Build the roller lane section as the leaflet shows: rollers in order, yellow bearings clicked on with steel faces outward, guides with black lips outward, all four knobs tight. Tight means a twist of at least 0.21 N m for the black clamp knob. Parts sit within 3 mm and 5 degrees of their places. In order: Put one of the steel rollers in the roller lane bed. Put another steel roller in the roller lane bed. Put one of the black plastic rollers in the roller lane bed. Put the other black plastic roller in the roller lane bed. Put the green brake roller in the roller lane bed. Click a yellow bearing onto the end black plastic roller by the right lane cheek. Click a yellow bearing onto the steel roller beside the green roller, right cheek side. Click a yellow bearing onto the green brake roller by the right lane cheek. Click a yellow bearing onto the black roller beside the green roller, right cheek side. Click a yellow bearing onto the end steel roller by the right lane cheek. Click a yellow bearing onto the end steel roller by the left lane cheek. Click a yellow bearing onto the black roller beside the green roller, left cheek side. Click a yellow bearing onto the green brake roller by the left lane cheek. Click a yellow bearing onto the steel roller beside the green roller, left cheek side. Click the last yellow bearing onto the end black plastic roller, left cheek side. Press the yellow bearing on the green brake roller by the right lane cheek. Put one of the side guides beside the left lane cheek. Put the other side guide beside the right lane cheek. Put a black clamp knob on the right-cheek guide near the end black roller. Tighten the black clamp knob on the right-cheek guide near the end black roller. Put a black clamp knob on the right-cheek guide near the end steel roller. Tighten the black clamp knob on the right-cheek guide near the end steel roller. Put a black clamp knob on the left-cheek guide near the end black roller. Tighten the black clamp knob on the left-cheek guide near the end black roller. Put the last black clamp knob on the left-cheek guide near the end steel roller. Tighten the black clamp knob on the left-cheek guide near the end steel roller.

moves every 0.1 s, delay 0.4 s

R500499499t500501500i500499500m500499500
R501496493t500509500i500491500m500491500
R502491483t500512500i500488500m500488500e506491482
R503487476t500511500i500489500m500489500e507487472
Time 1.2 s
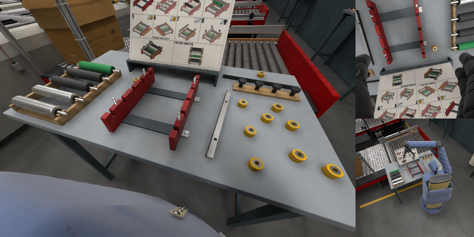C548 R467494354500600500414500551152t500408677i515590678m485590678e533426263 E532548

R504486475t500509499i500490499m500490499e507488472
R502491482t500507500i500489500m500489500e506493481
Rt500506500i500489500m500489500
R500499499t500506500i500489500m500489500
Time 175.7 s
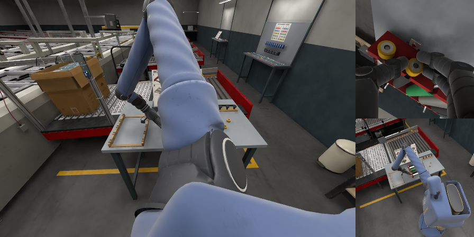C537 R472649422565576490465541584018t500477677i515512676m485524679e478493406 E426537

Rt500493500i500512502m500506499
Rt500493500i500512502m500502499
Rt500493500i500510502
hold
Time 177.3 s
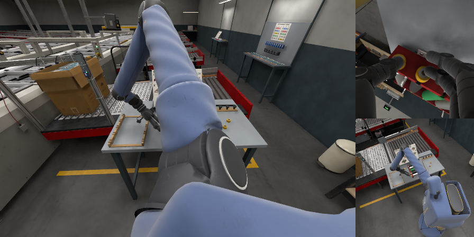C537 R467648416565571474490543590038t500469677i515529678m485529678e473498407 E426537

Rm500497501
Rm500497502
hold
R512499498t500497500i500503500m500500502
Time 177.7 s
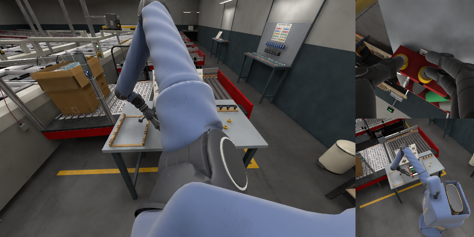C537 R470648416564571472491543590037t500469677i515529678m485531677e475495406 E426537

R502499498m500501502
R494494498500502497500m500501502
R493477499493495501500m500501502
R499460502486487505500
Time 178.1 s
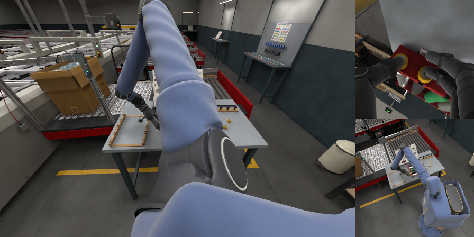C537 R470648416564572473489543590037t500469677i515529678m485530677e475494406 E426537

R519454505481481507500m500500499e499468481
R540458508478478509500e508468482
R555469511476476510500e513475487
R562481512475475510500e512484492
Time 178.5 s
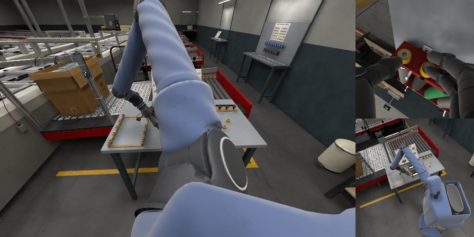C537 R466642416565571471484549585042t500467677i515532678m485532679e470493404 E426537

R565492513474474510500e508492497
R565497513473473511500e505496499
R565498513473473512500e503499500
R565498512473472512500
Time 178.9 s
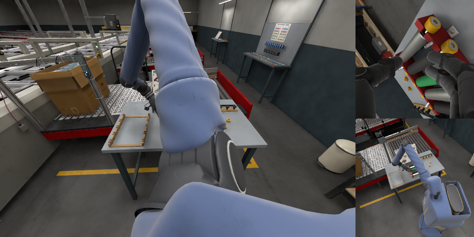C537 R484627421565570470452569555042t500467677i515532678m485531678e477478397 E426537

R565498512473472513500
R565498512472472513500
R567498512472472513500e494511507
R565499512474473513500e493513508
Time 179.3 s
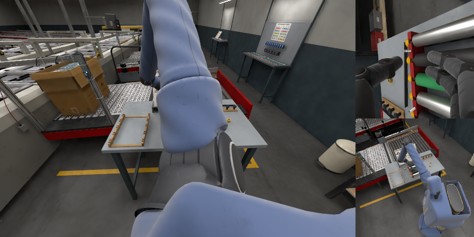C537 R511626427565568467428570501042t500467677i515532678m485532678e482473394 E426537

R564501513475474513500
R564505513475474512500
R562514512475475512500
R557525511477477512500
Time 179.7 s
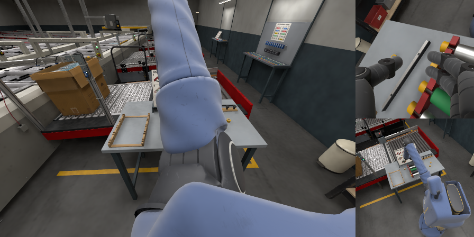C537 R539626433566566465428544446042t500466677i515532678m485532678e483474395 E426537

R550537508478479511500e506548529
R540542506482481510500e505549527
R527537502488486507500e507541521
R514526498494492504500
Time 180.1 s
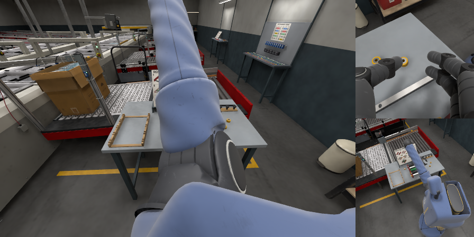C537 R562629438567565464446509416042t500466677i515532678m485532678e483481401 E426537

R505512497
R502503497
hold
hold
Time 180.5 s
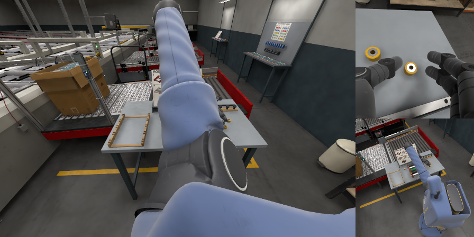C537 R579645441567564463470477407042t500466677i515532678m485532678e485498410 E426537

R503508498t500501500m500499500
R506516496i500499500
R506519496500499501500
R504517497
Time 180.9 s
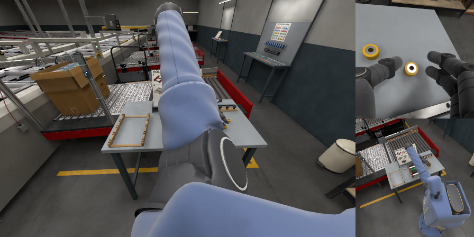C537 R580648441568564464473476407042t500466677i515532678m485532678e486500411 E426537

R502509497
hold
R500501498500500500500
Rt500504500i500496500m500496500
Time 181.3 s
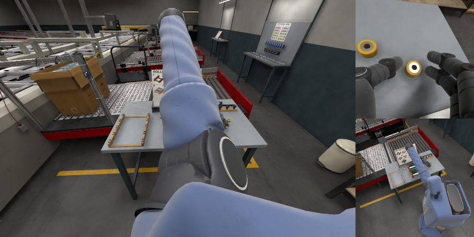C537 R582654440568564464473475407041t500467677i515531678m485531678e489504413 E426537

Rt500505500m500495500
Ri500496500m500495500
Rt500504500i500496500m500495500
R500499498t500504500i500496500m500495500
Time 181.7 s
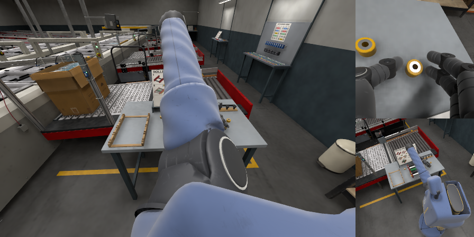C537 R582656440568564464473476407040t500468676i515531678m485531678e490506414 E426537

Ri500496500
Rt500505499i500497499m500496499
Rt500513495i500491497m500489496
Rt500515494i500490496m500488495
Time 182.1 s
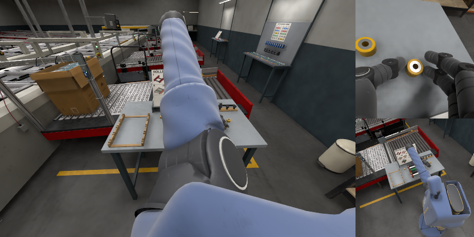C537 R582657440568564464473476407029t500474676i515526678m485525678e490506414 E426537

Rt500507497i500496499m500492497
Rt500505499i500499501m500489497
Rt500504500i500502502
Ri500501501m500489497
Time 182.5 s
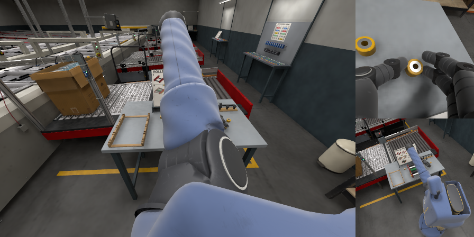C537 R582657440568564464474476407021t500478675i515520676m485524678e490506414 E426537

Rt500505499
Rt500504499i500502500m500493498
Rt500502499i500503501m500494499
Rt500501500i500504501m500495499
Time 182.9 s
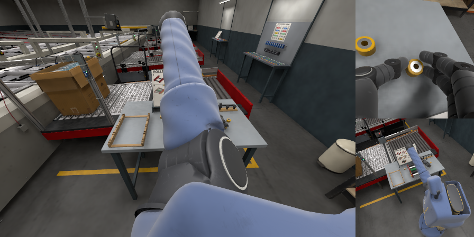C537 R582657440568564464474476407020t500477676i515517676m485524678e490506414 E426537

hold
R501498498
hold
hold
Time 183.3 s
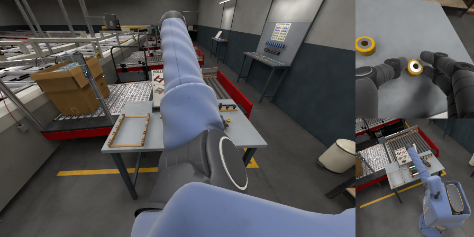C537 R582657440568564464474476407022t500477676i515519677m485524678e490506414 E426537

R500487499502502499500t500506498i500498499m500493498
R497474499506505498500t500510496i500495498m500490497
R485461499512509495500t500513495i500492498m500487496
R472454497517514493500e490464482
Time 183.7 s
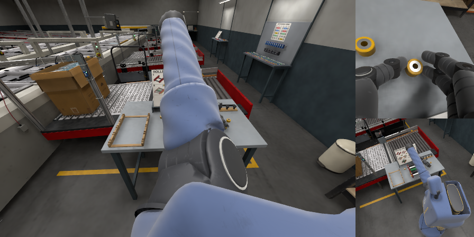C537 R582657440568564464474476407024t500476677i515521677m485524678e490506414 E426537

R460454498521517491500t500513496i500494499m500485495
R453462499523519490500t500515494i500495498m500482493
R445474499524521490500t500517493i500494497m500479492
R440485499524522490500t500519492i500493497m500476491
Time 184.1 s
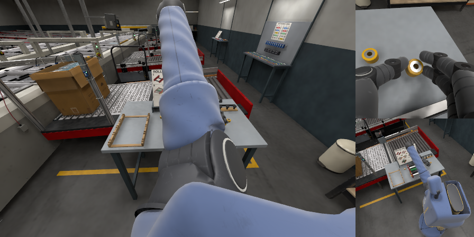C537 R577645439567565466464489408019t500478676i515516676m485524679e489497410 E426537

R438494499525522490500t500521491i500493497m500474490e492495495
R438499498526523490500t500523489i500493497m500471488e492501499
R437499497526524490500t500521490i500496498e494503501
R437499497526524491500t500520491e494506503
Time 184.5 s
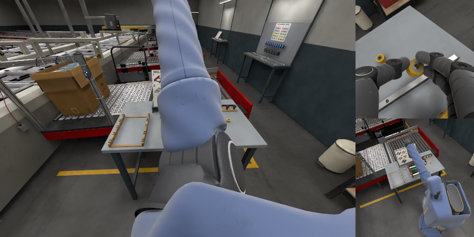C537 R560632439567568470443522421015t500480675i515510674m485525679e486480400 E426537

R437499498527524492500t500518493i500501501m500471490e492508504
R437500498527525493500m500470489e490510505
R437500498527525493500t500517493m500471489e495514509
R438500498526524493500t500515494i500502501m500474491e502521515
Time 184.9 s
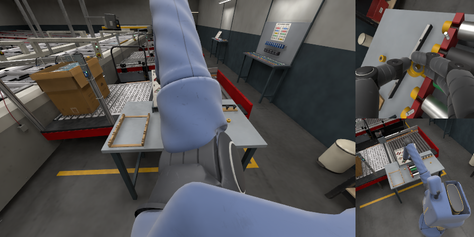C537 R530630439568569475427558465009t500482674i515503670m485526679e484476397 E426537

R439501498525524494500t500513495i500503502m500476492e494523514
R440504498524523495500t500512496i500504502m500477492e474519506
R441512498524523495500t500511496i500504502e463523505
R443521498523522495500t500510496m500478493e464531508
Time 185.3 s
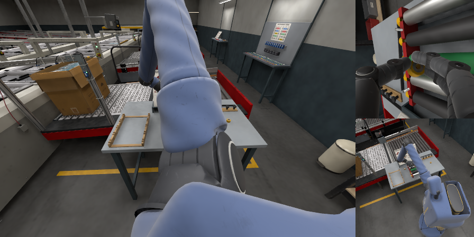C537 R506630438567571479429570511010t500482675i515503671m485527679e482477397 E426537

R454533498521520496500t500509496i500503501m500479493e471539513
R467539499519517498500t500508497i500503501m500480493e478540515
R488533499513512499500m500479493
R505519499507507500500m500478493
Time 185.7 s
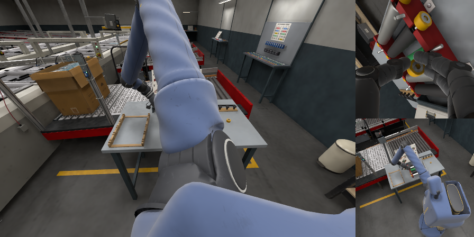C537 R476634438566573484450559563013t500482675i515507673m485527679e474484400 E426537

R509508499503503501500t500512496i500499500m500477492
Rt500507498i500502501m500481494
R501498498t500503499i500506502m500485495
Rm500486495
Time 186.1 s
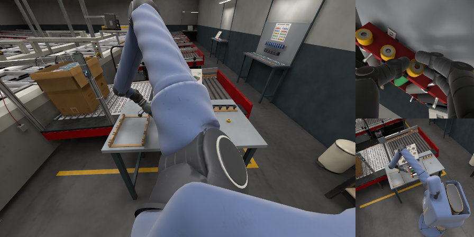C537 R465648437567573486468545583015t500480676i515510674m485526679e465497404 E426537

Rm500487496
R502497498500497501500t500507498
R503496495501495502500t500509497i500499500m500487496
R503495494501495502500t500510496i500498499m500486495
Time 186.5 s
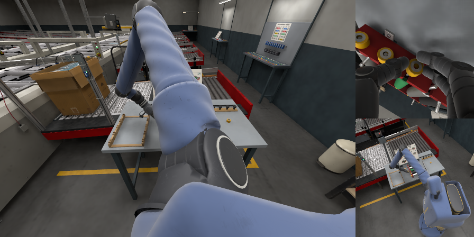C537 R466650437566574486470542585018t500478677i515513675m485524679e467499406 E426537

hold
R503498499t500510497
R505499499i500499500m500485495
R506499499t500510497i500498500
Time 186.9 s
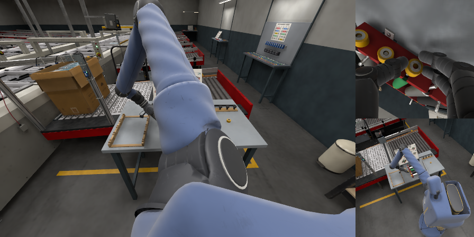C537 R467649436565576490465541584019t500477677i515515676m485523679e469497405 E426537

R507498499
R507498499i500499500
R506498499m500484495
R506498499t500508497i500501500m500485495
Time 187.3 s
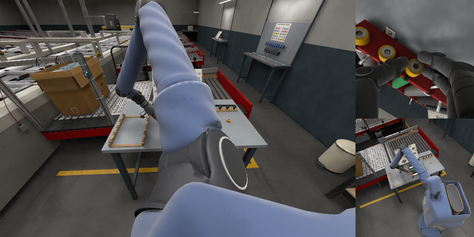C537 R468649436565576491464541584018t500478677i515514675m485524679e471496406 E426537

R505498499i500502500
Rt500507498m500486496
R502498498
Rt500510497i500499500m500484495
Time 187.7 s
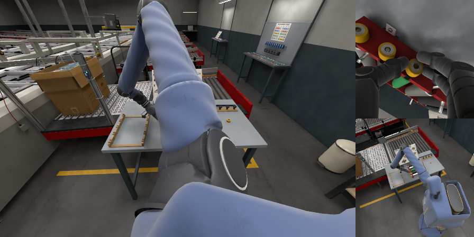C537 R470649437565576491464541584017t500478677i515513675m485524679e473496406 E426537

Rt500512495i500496499m500481493
Rt500506498i500498500m500490497
Rt500499500i500501500m500499500
Rt500497500i500504500m500501500
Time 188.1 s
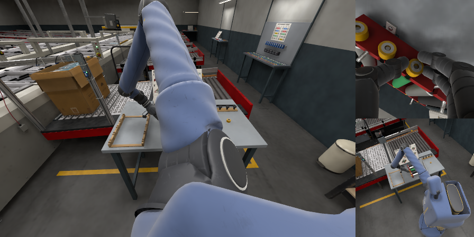C537 R471649437565576491464541584018t500479677i515514675m485524679e474495406 E426537

Rt500496500i500505500m500502499
Rt500496500i500506500m500503499
Rt500493500i500510501m500505499
Rt500493500i500510502
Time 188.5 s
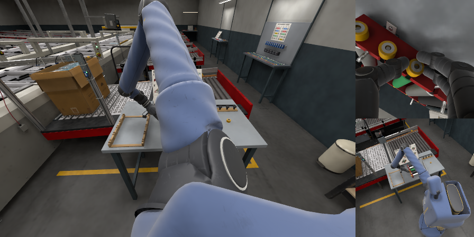C537 R472649437565576491464541584018t500478676i515513675m485526679e474495406 E426537

Rt500493500i500509502m500501499
Rt500494501i500506502m500499500
Rm500498500
R496499498
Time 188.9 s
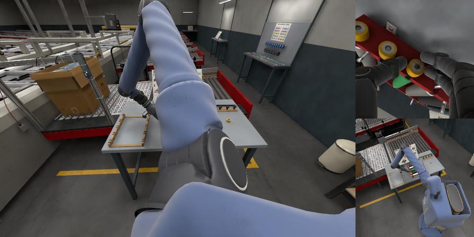C537 R471649437565576491464541584027t500475676i515519675m485529679e474495406 E426537

R486498498500501500500t500496501
R482497495500505499500t500499500
R488497491500511497500t500501500i500501500
R496497489500515495500t500502500
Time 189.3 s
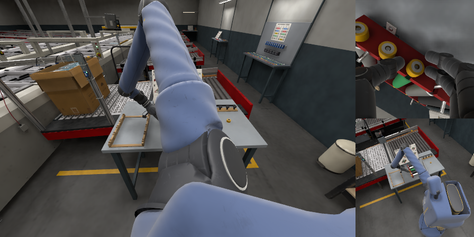C537 R471649437565576491464541584037t500470676i515528678m485530678e474495406 E426537

R500496489500516495500t500502500e489515503
R504496491500513496500e494512503
R510497493500509497500e500509504
R513498496500505499500e502505503
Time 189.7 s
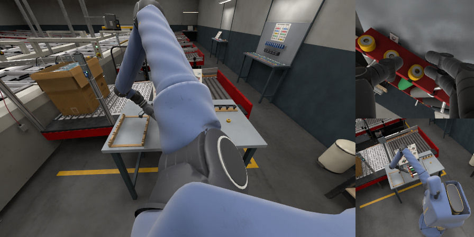C537 R466649434566574484474542587039t500468677i515528678m485529678e469498406 E426537

R515498498e500500500
R515499498e498502500
hold
hold
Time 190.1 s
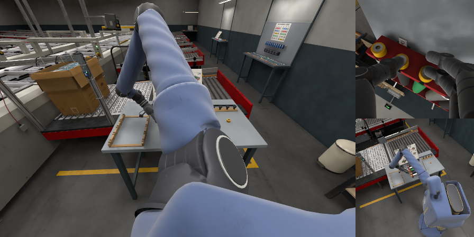C537 R467648431566571473491543590037t500469677i515529678m485529678e469501407 E426537

R512500498
hold
R506500497t500497500i500503500m500503502
R495500497m500504503
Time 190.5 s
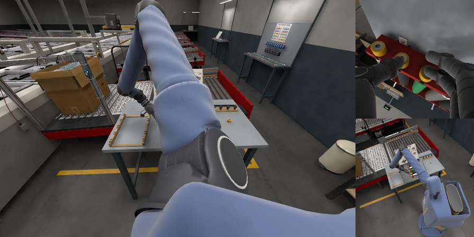C537 R469647431565571474490543590037t500469677i515529678m485529677e471498406 E426537

R490489498497499499500m500504502
R491470500490491503500m500504502
R506456503485484506500m500501500
R528453505482479507500m500500499e502467483
